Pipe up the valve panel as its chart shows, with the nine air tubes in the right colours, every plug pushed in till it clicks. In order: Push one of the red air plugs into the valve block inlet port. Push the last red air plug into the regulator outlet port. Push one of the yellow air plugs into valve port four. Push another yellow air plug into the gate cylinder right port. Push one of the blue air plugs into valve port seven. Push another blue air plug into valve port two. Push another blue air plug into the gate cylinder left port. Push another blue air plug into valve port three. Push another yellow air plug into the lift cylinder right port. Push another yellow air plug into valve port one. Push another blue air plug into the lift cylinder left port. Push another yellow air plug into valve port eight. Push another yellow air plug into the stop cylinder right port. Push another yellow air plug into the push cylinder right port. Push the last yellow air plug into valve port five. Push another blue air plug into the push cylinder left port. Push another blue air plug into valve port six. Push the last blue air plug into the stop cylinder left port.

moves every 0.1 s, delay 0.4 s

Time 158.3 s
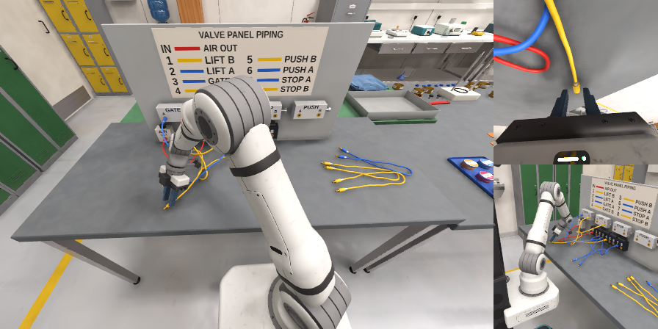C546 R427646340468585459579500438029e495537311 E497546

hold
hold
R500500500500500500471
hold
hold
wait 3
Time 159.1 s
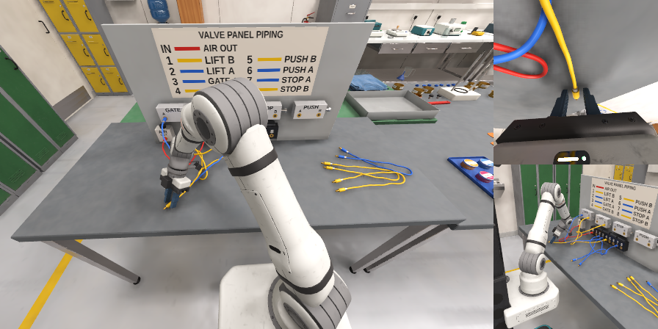C546 R427649340468585458579500439029e494538312 E497546

R500493500500503500500
R500480500500509500500
R500464501500516500500
R500452501500522500500
R501448503500526500500
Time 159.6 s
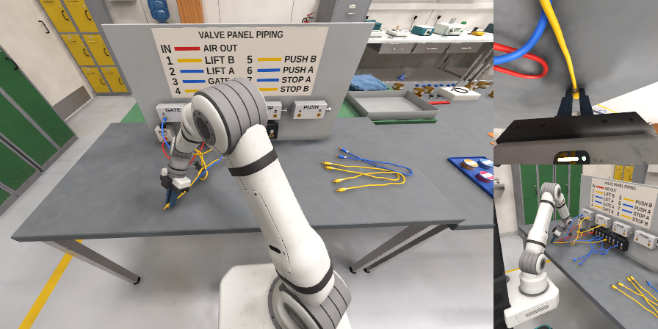C546 R427649340468585458579500439013e494538312 E497546

R503449506500528500500
R506453512500528500500
R508458519500528500500
R511464527500528500500
R513471533500528500500
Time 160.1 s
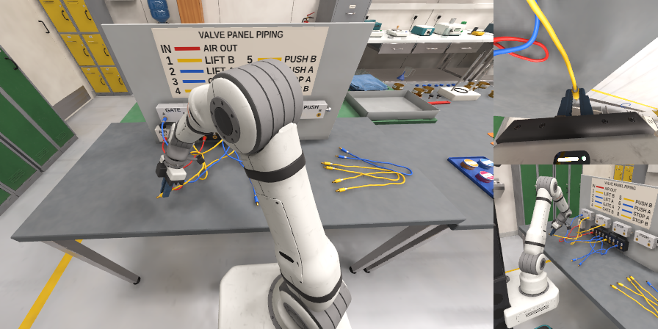C546 R427630341457585471556500417013e505528301 E497546

R515477538500528500500
R516482540500528500500
R516486542501529499500
R517489542501529499500
R517491542501529500500
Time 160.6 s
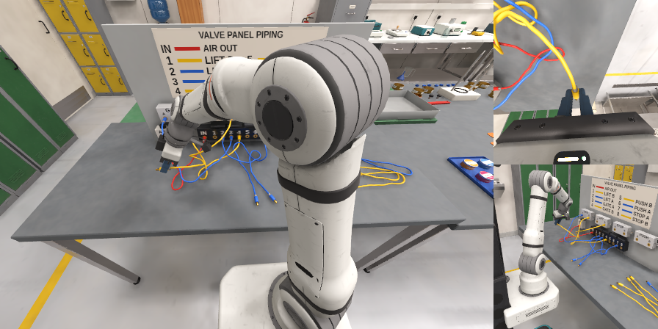C546 R431609352447585496508500400013e517521290 E497546

R518493543500528500500
R518496543500528500500
R519498544501529499500
R520501544501529499500
R520505544500529500500
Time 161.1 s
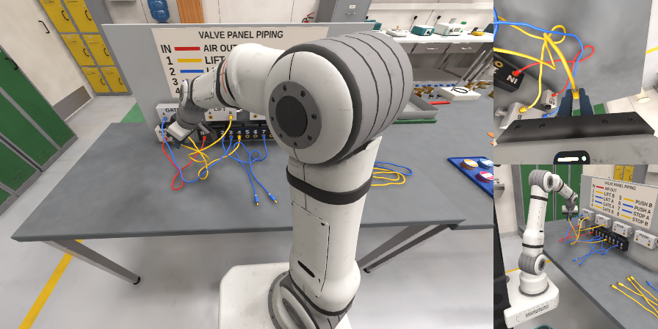C546 R440601374453585523457500410013e520520290 E497546

R521514543500529500500
R521525539501529500500
R519537530501528499500
R516547519501527499500
R512551510500522499500
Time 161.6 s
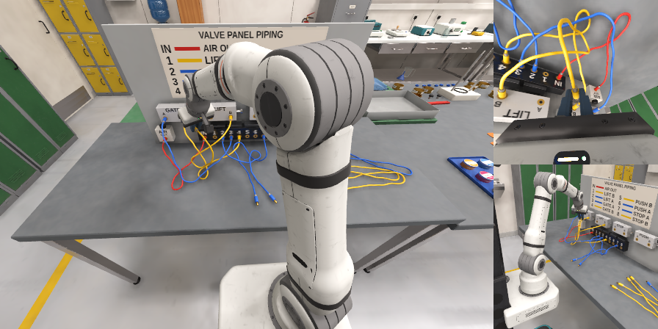C546 R450601398470585543418500443013e516523298 E497546

R507548504500514500500
R504540502500508500500
R502531502
R500520502
hold
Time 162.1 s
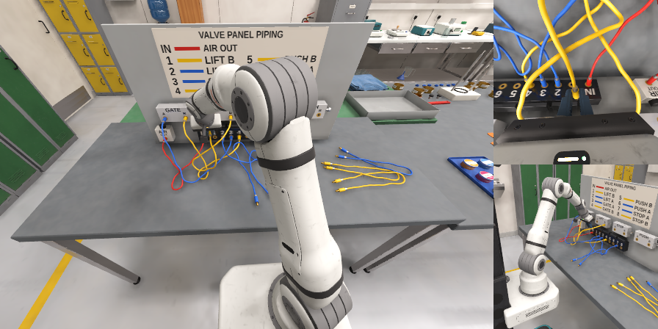C546 R459621412494585552401501488013e508531310 E497546

hold
hold
R501500500
hold
hold
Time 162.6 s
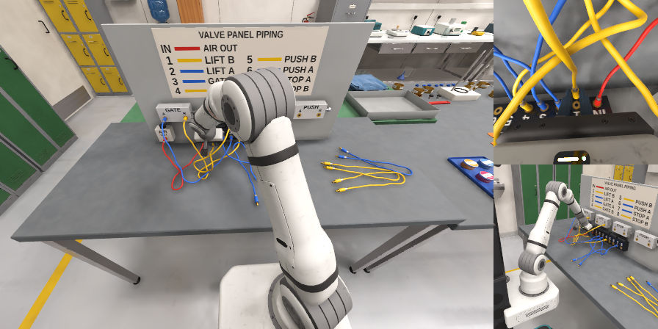C546 R460635413498585553400500495013e504535316 E497546

hold
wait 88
R500499508501500500500
R500498515
R500498515501501500500
R500499510
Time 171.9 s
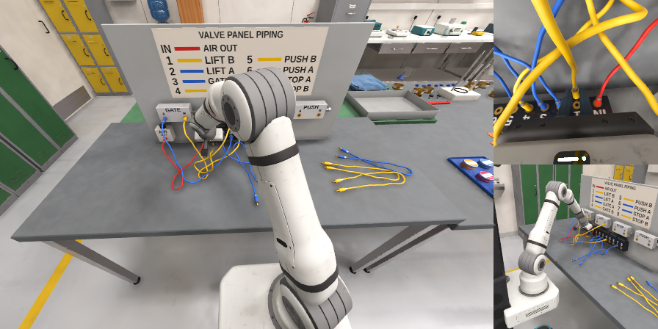C546 R460635413498585553400500495013e504535316 E497546

R500499508
R500500509
R500500510
R499500510
R499500510
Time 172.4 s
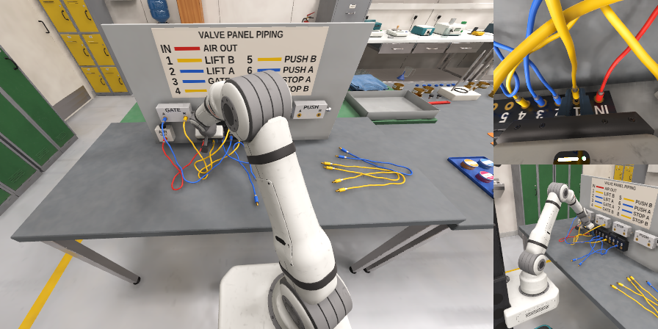C546 R460634418498584554400500496013e504537319 E497546

R499500510
R499500511
hold
R499500505
R499500502
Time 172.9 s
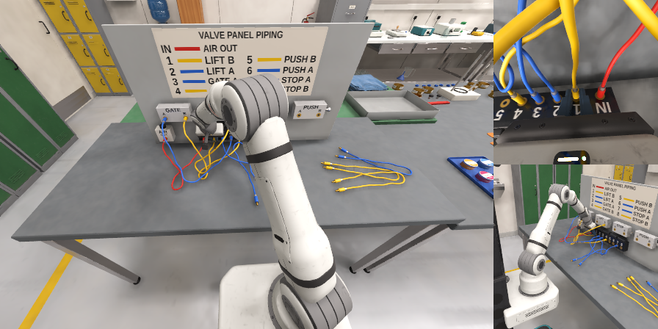C545 R460634422499585553400501496013e503539322 E497546

R499500501
hold
hold
R500500500500500500500
hold
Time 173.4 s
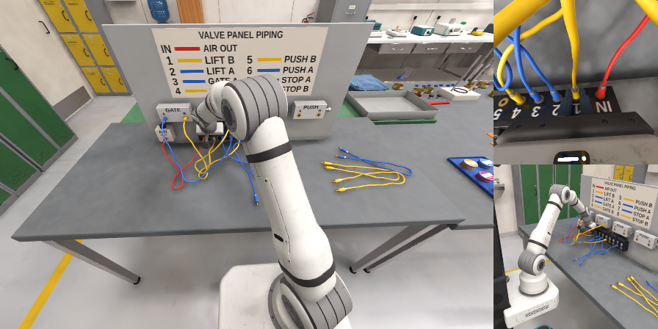C545 R460634423499585553400501496013e503540322 E497546

hold
hold
R500500500500500500516
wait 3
R500495497501502500500
R500484491501507500500
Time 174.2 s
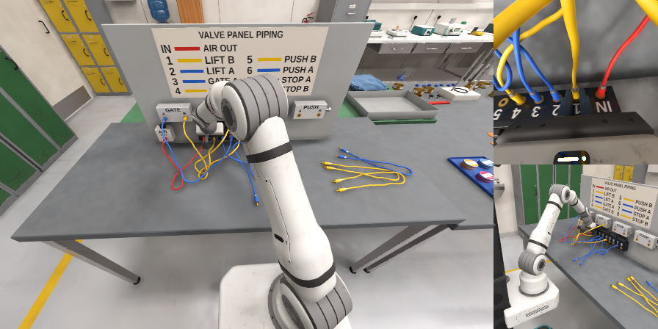C546 R460634423498585553400501496017e503539322 E497546

R500471483500514500500
R498462476500521500500
R496459472500525500500
R497460470500527500500
R503463468500527500500
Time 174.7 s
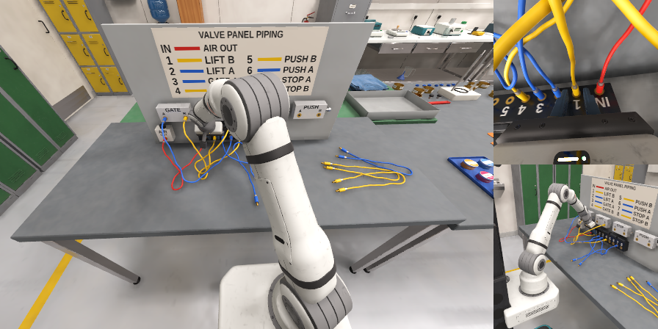C546 R460632421501584554400501501029e503538319 E497546

R511469466500527500500
R519477464500527500500
R526485465499528500500
R531493467499528500500
R534498470499528500500
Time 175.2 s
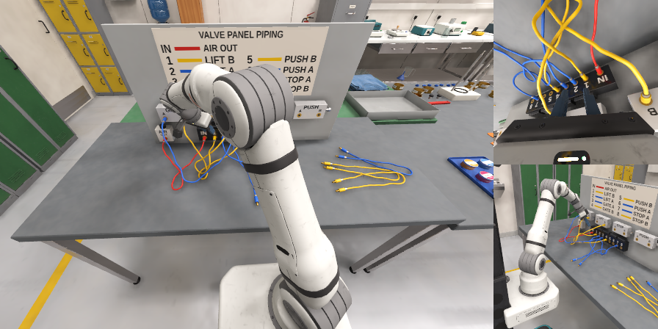C546 R460610405525584548412500547029e502532309 E497546

R536501470499528500500
R536504471500527500500
R535506472500527500500
R535508473499528500500
R534509474499528500500
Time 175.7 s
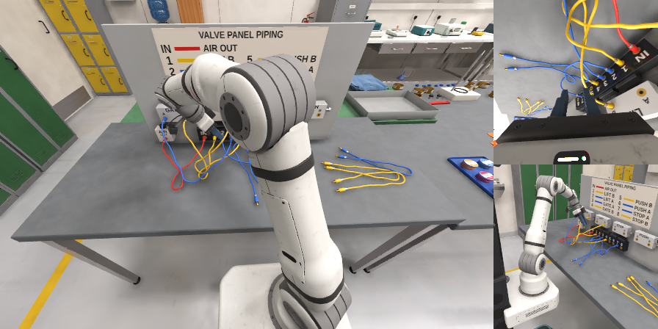C546 R475604388544585530445499584029e506528302 E497546

R534510474499527500500
R534512474500527500500
R533514474500527500500
R532518474499527500500
R530524476499527500500
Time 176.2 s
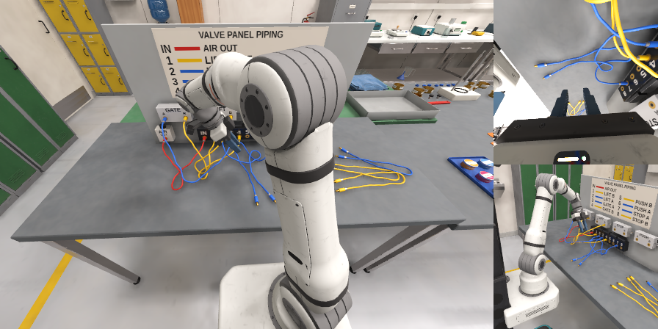C546 R494608374552585505492499600029e513525300 E497546

R528530478500527500500
R526535480500527500500
R524537482500525500500
R520538485500523500500
R516534488500519500500
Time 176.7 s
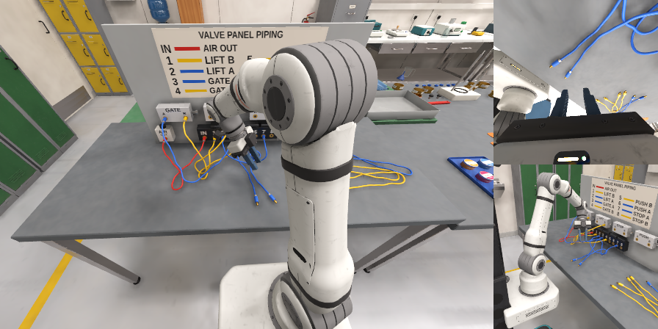C546 R511618361548585479541500591029e519523299 E497546

R512527492500514500500
R509519495500509500500
R504510497500505500500
hold
hold
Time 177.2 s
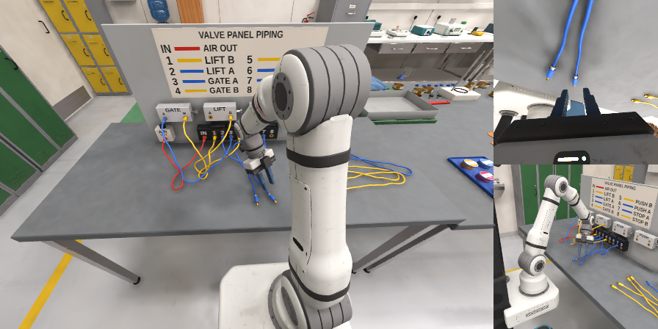C546 R522637352535585461574500567029e523526307 E497546

hold
hold
R502504496500499500503
R504509492
R504513492
R502515495
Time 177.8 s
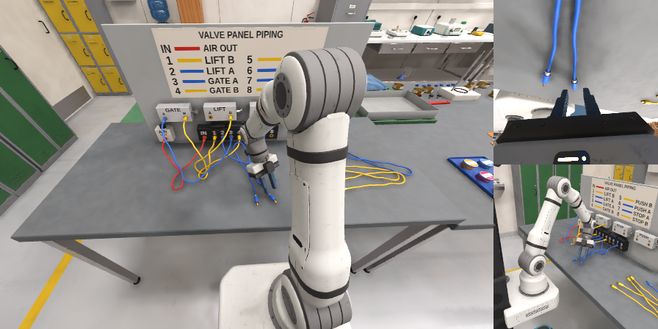C546 R524641351533585459578500562029e523527310 E497546

R501513498
R500509500
R500504500
hold
hold
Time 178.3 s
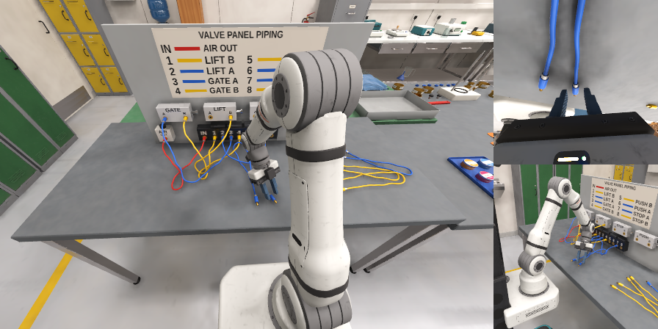C546 R525647349533585459578500563032e523528312 E497546

hold
hold
R500500500500500500468
hold
hold
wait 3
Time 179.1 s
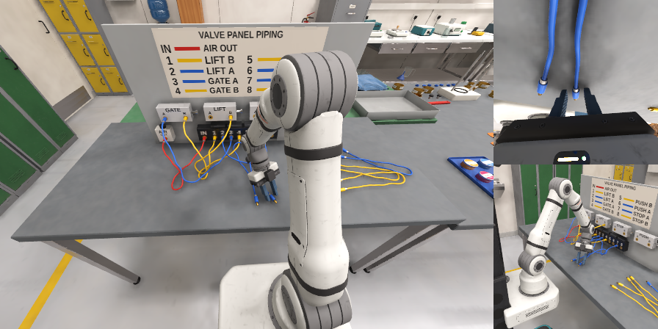C546 R525649349533585459578500563032e523529313 E497546

R500493500500496500500
R500481501500490500500
R496470504500484500500
R489464509500478500500
R483463514500475500500
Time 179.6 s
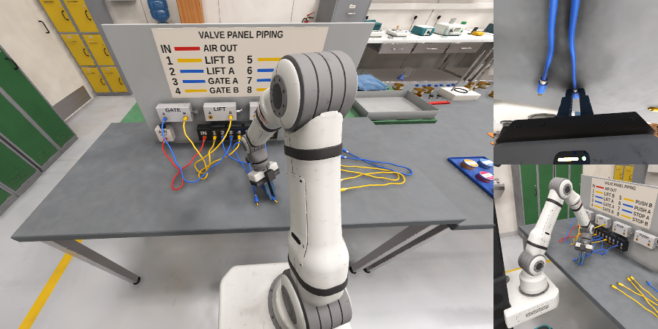C546 R525649349533585459578500563013e523529313 E497546

R480465515500474500500
R480468516500473499500
R480471517500473499500
R479473517500473500500
R478475518500474500500
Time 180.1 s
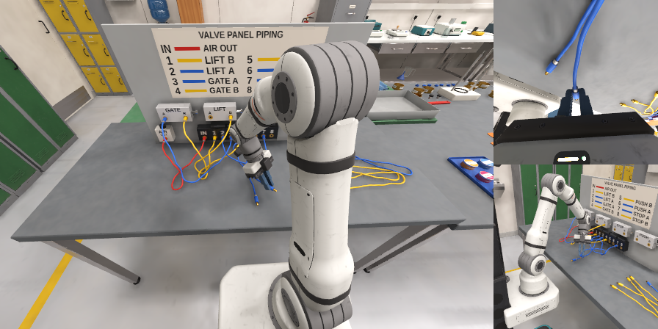C546 R521634352544585472554500584013e522524302 E497546

R477477519500474500500
R477480521500473500500
R476482522500473500500
R475484522500473500500
R473487523500473500500
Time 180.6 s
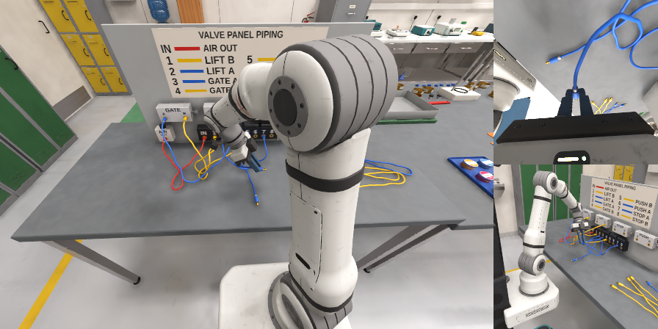C546 R509618361553585496508499600013e520521294 E497546

R473489524500474500500
R472492525500474500500
R471494525500473500500
R471495526501473501500
R471496526501473501500
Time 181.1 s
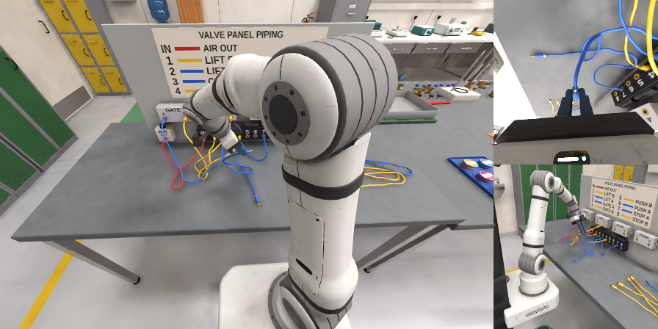C546 R496609373549585521460500592013e518521291 E497546

R470497527500473500500
R469498528500473500500
R468499529500473501500
R468499530500473501500
R470500532501475501500
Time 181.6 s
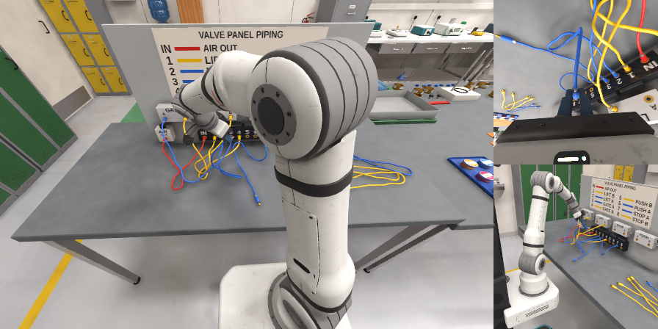C546 R481606386533585542421500562013e515522293 E497546

R474503533501477500500
R482504531500480500500
R490505526500485501500
R497503517500491501500
R499501507
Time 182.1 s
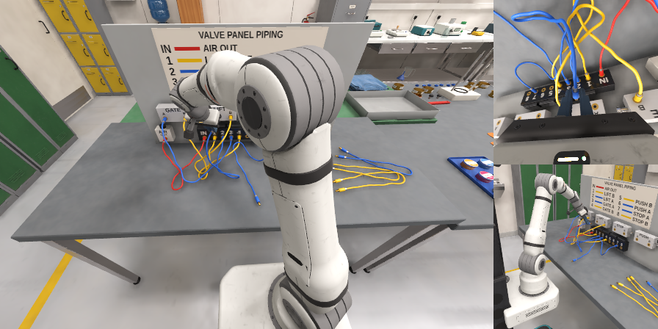C546 R464605402510585552402500518013e511525300 E497546

hold
hold
hold
hold
hold
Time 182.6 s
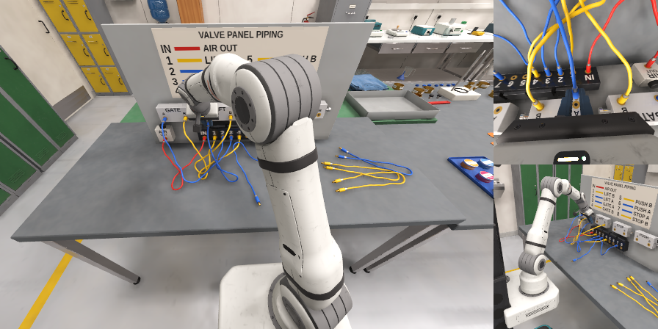C546 R459607413497585553400500494013e509529307 E497546

hold
hold
hold
hold
hold
hold
hold
hold
hold
R500500500
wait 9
R501499507500499500500
R502498513
R502499514499499500500
R500500510
R499499508
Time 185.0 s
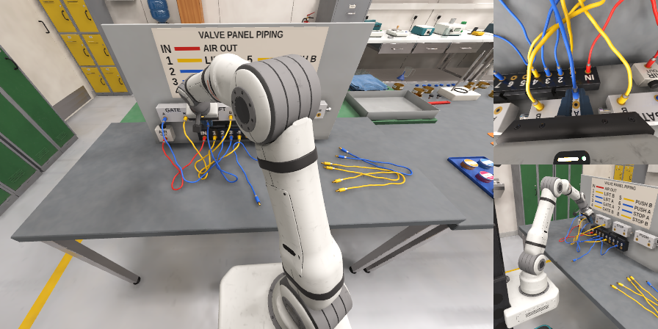C546 R459607413497585553400500495013e509529307 E497546

R500499509
R500500509
R499500510
R499500510
R499500510
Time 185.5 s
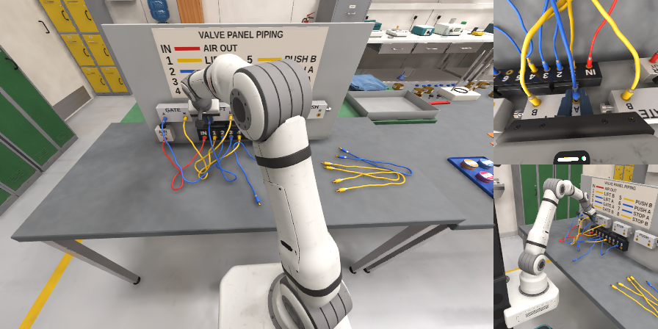C546 R459607419497585553400500493013e508531311 E497546

R499500510
hold
R499500504
R499501501
R499501500
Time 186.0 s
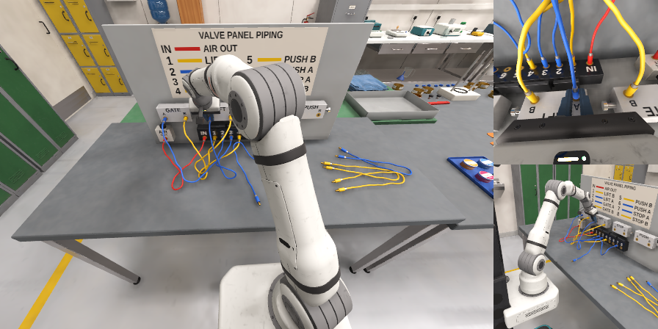C545 R459606423497586552400501494013e507533315 E497546

hold
hold
R499500500501499500516
hold
hold
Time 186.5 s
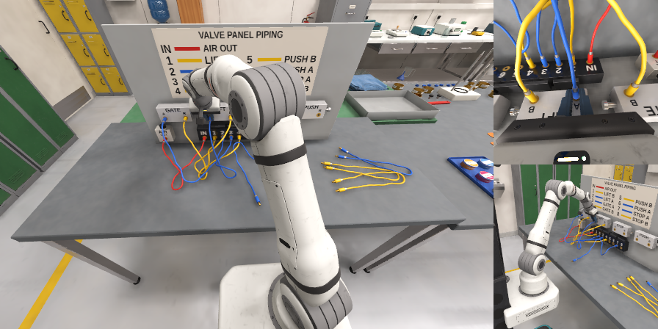C546 R459607422497585553400500494013e507533314 E497546

hold
hold
hold
R501494496500499500500
R503483489500497500500
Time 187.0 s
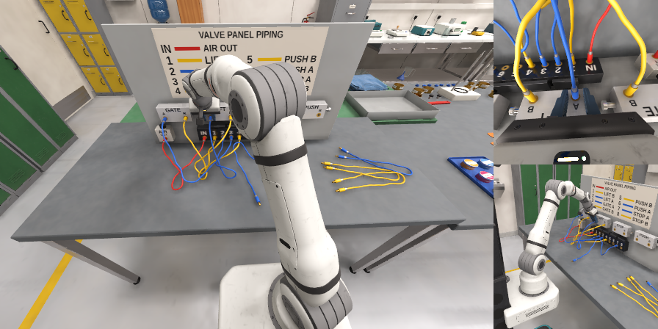C546 R459607422497585553400501493029e508533314 E497546

R512478482500494500500
R526481480500492500500
R539489481499490500500
R547496483499489500500
R549501485500488500500
R550504486500487500500
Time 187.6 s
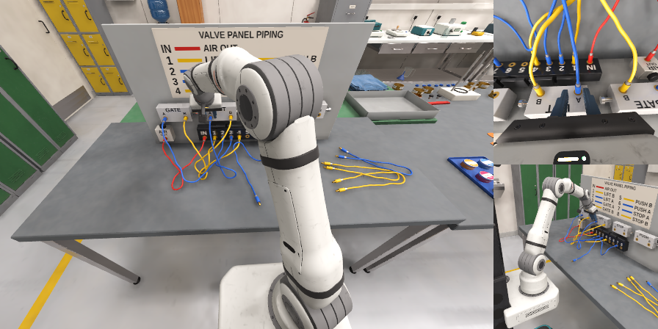C546 R462600417493584553401501487029e511529309 E497546

R550507486500486500500
R550510487500486500500
R549512488500486500500
R549514490500485500500
R549516490500485499500
